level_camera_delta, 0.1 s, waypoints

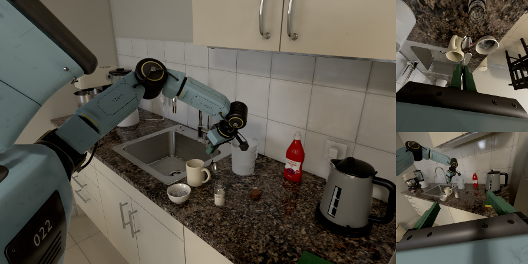R 25 357 279, 26 7 96, 97 -4 -26, 110. L 36 468 937, -40 81 43, -74 -1 -67, 6. Camera 679, -1 39 92, 100 3 0

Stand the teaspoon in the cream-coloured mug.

R500500501 L456508585493522496494
